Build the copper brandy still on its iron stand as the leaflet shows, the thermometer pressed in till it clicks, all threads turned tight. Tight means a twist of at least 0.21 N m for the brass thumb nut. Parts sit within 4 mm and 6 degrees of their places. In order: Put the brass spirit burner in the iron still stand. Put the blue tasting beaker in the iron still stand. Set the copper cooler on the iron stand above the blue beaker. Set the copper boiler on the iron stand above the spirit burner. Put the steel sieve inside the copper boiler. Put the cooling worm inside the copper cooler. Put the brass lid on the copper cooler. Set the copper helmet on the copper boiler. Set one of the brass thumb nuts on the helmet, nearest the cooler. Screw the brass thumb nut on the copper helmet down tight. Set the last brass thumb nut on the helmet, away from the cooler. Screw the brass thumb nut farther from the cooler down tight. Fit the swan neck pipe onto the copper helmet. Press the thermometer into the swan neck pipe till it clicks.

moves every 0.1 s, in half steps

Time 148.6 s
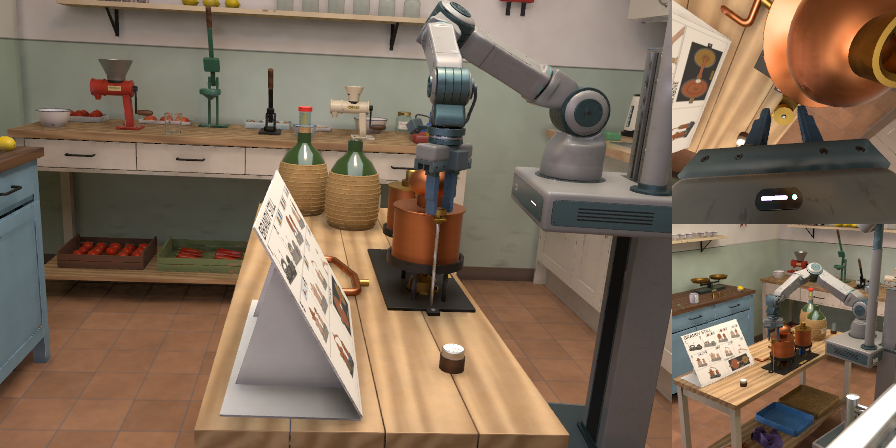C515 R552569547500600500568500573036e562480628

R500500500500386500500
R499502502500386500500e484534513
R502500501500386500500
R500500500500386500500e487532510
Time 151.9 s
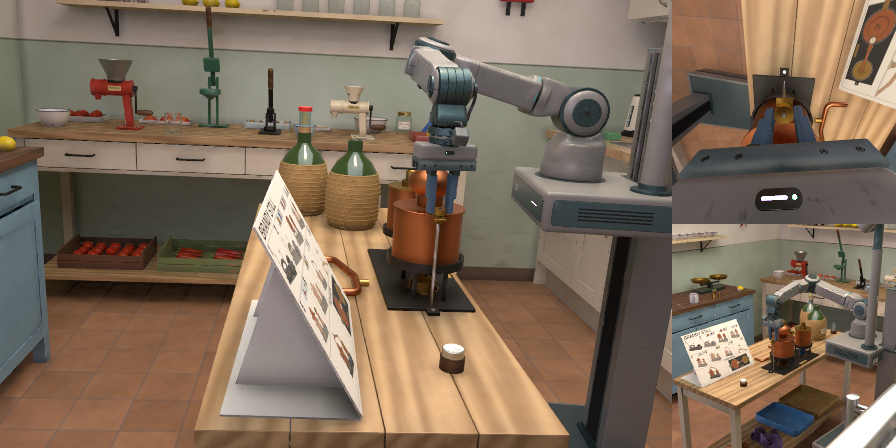C515 R552569546499600500401499490025e555499633

R500500500500614500500
R500500500500614500500e507478495
R500500500500614500500
R499500502500614500500
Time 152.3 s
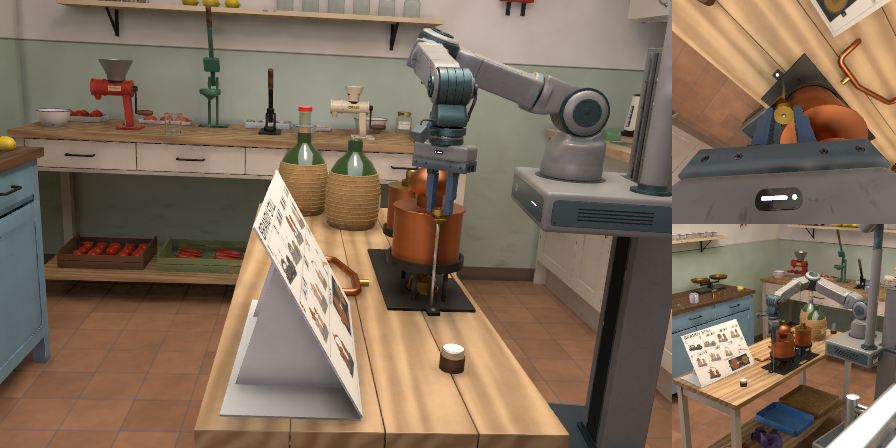C515 R552569546499600500427499568025e557494632

R499500502500614500500e509474495
R499500502500614500500
R499500502500614500500e511474493
R499500502500614500500
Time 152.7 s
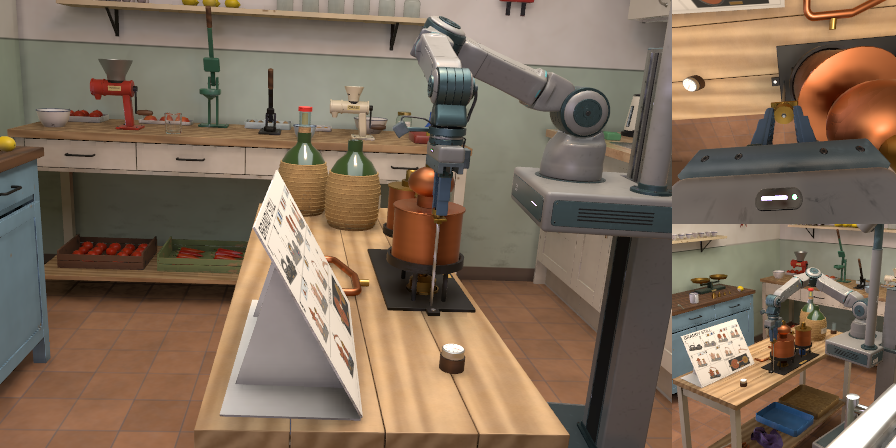C515 R552569546499600500504500600025e559488631

R499500502500614500500
R499500502500614500500e515470489
R499500502500614500500
R499500502500614500500e517470486
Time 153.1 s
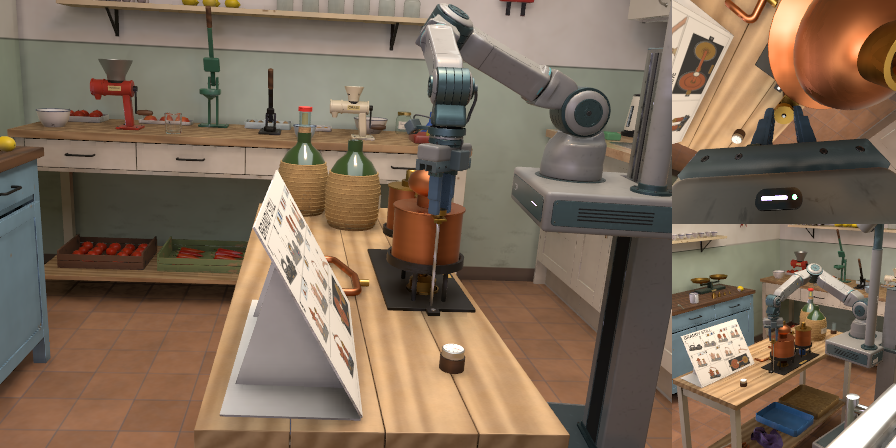C515 R552569546500600500578500563025e562481629

R499500502500606500500
R499500502500566500500
R499500502500524500500
hold
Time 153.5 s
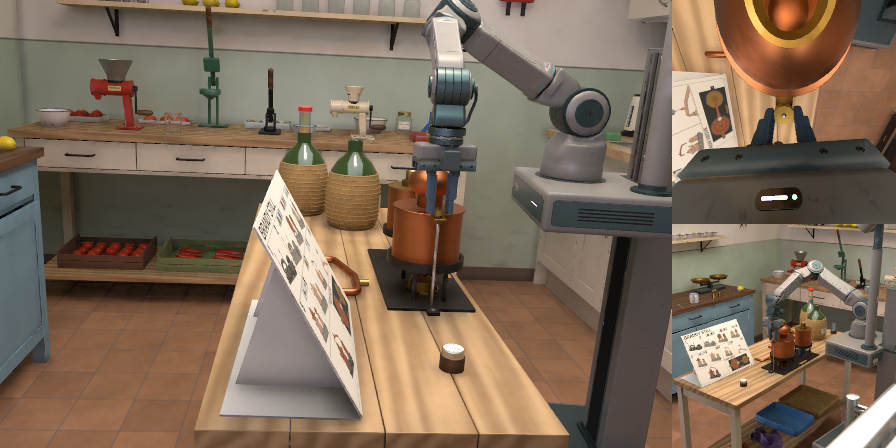C515 R552569546499600500599501516025e565477627

hold
R499500502503500500511
R497500503503492500500
R499500502500452500500
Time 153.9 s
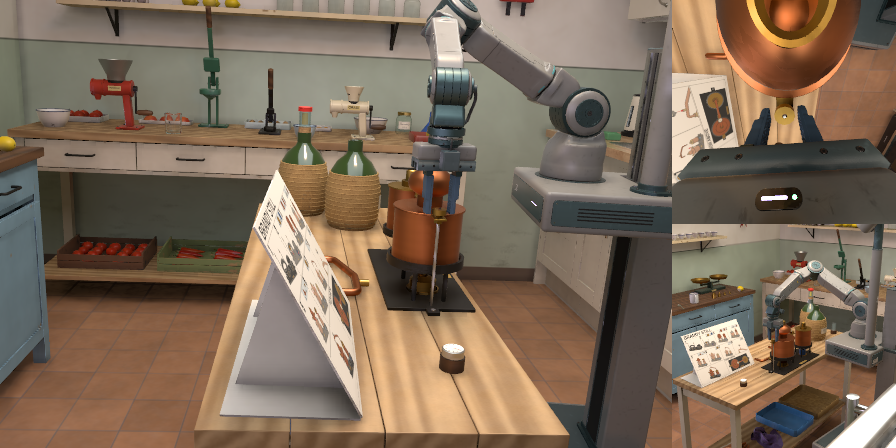C515 R551569547500600501598500518036e565477626

R502500501500408500500e482530516
R503500500500388500500
R501500498500386500500
R500500500500386500500e483534514
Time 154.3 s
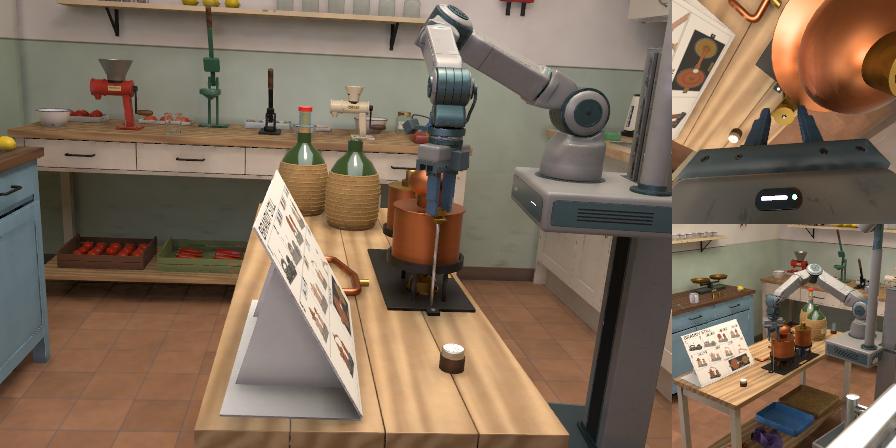C515 R552569547499600501559500581036e561483629

R500500500498386499500
R500500500498386499500
R500498500500386500500e487530510
R500500500500386500500
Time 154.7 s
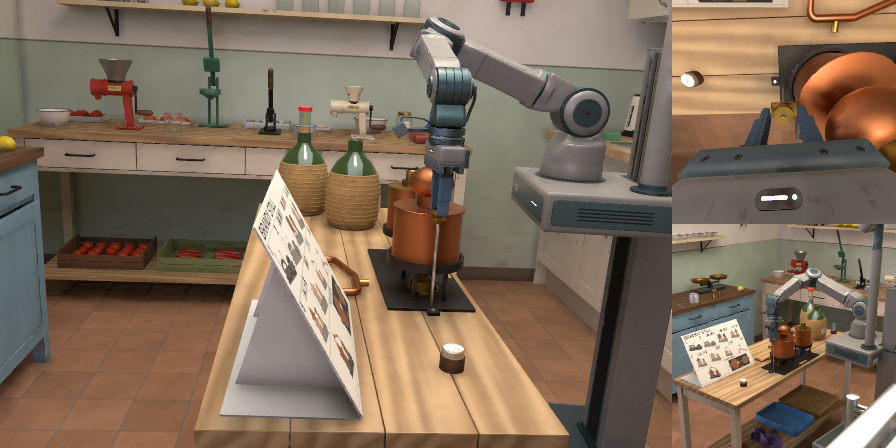C515 R552569547500600501477499597036e558490632

R500500500500386500500
R500500500500386500500e491528505
R501500498500386500500
R500500500500386500500e492526506
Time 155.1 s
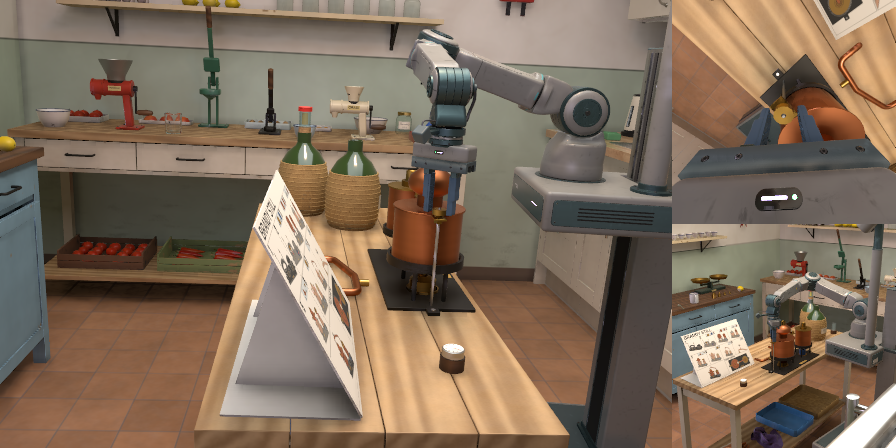C515 R552569546500600501412500547036e556496633

R500500500500386500500
R502500501498386499500e492528506
R500500500500386500500
R500500500500386500500e495522503
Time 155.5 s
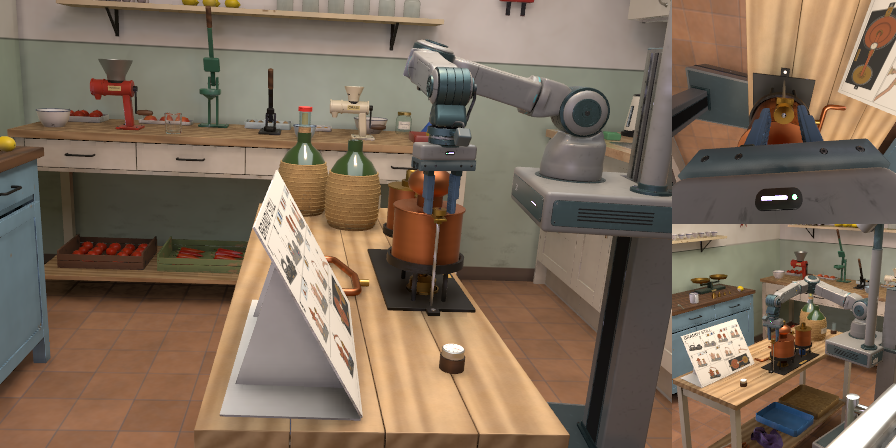C515 R552569546500600501407500464036e554501634

R500498500500386500500
R500500500500386500500e495524503
R499500502500386500500
R500500500500386500500
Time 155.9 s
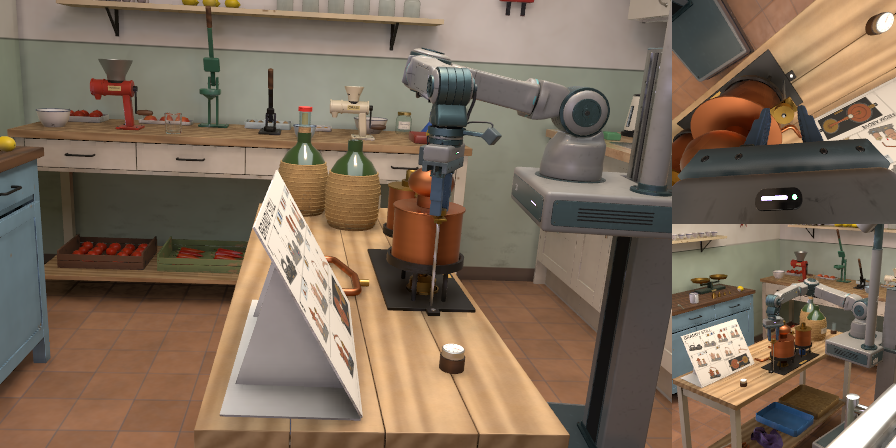C515 R552569546499600501466500406036e553506634

R502500501500394500500e497516500
R502500501500432500500
hold
hold
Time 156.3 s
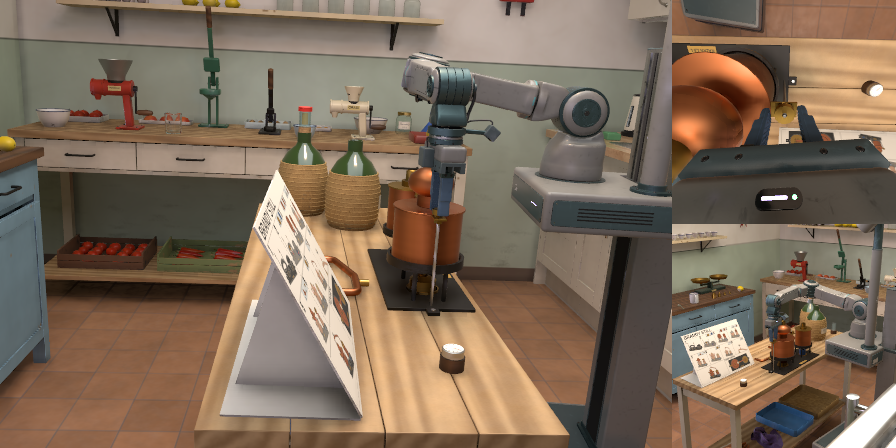C515 R552569547499600500517500401036e553508634

hold
R501500498500500500464
R500500497500508500500
R500498500500546500500
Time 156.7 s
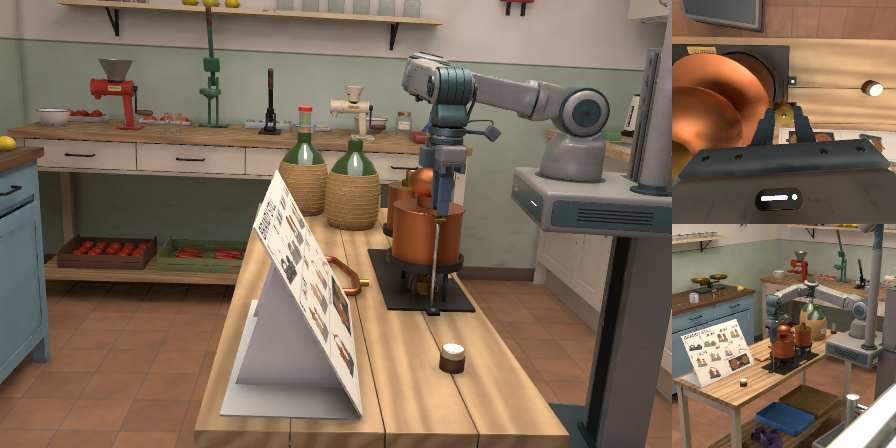C515 R552569546500600500515501401025e553507634

R500500500500584500500e501492498
R500500500500602500500
R500500500500606500500
R499500502500606500500e504480501
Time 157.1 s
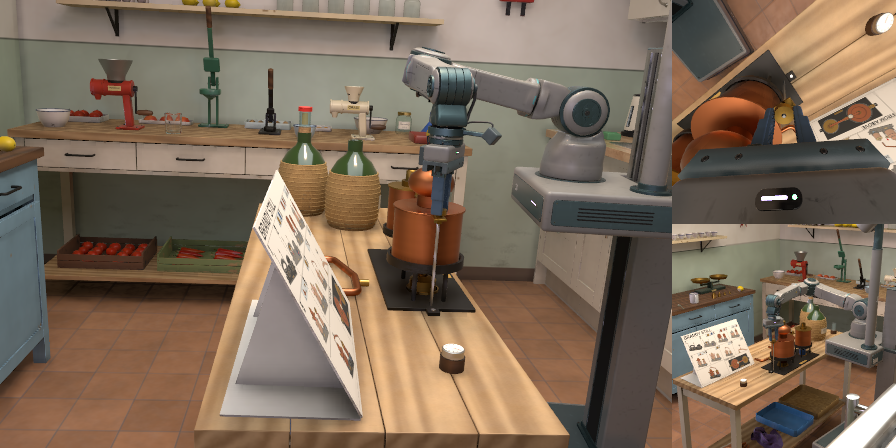C515 R552569546499600500447500415025e554504634

R499500502500606500500
R499500502500606500500e503486500
R499500502500606500500
R499500502500606500500
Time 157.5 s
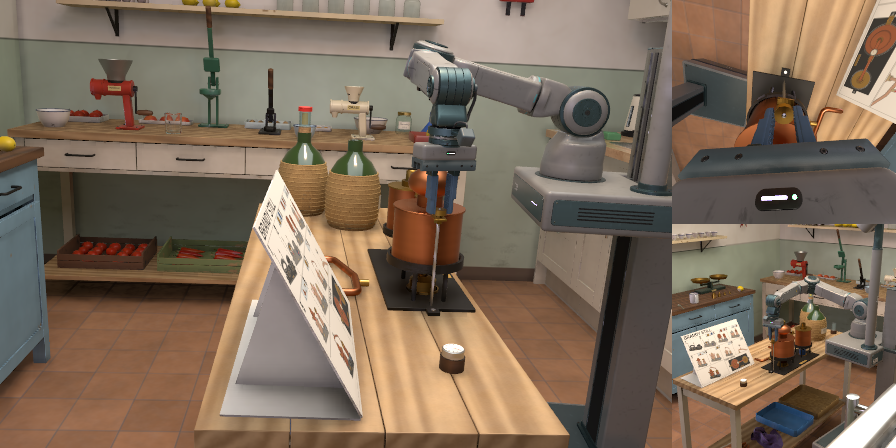C515 R552569546500600500403500478025e554500633

R500500500500606500500e505482497
R500500500500606500500
R500500500500606500500
R499500502500606500500e507478498
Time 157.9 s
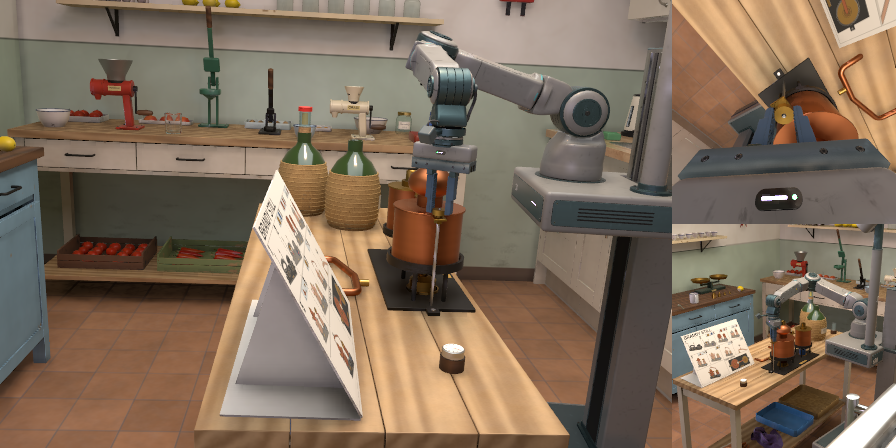C515 R552569546500600500416499554025e556495633

R499500502500606500500
R499500502500606500500
R499500502500606500500e509474495
R499500502500606500500
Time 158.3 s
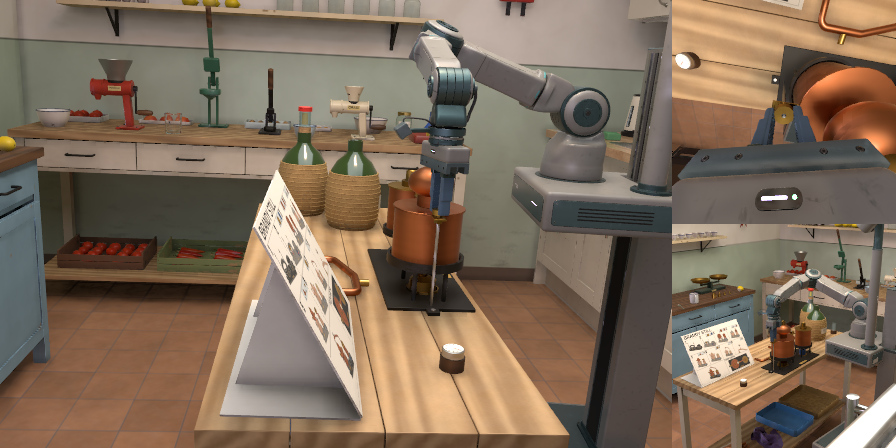C515 R552569546500600500480500598025e558490632

R499500502500600500500e511476493
R499500502500562500500
R499500502500522500500
hold
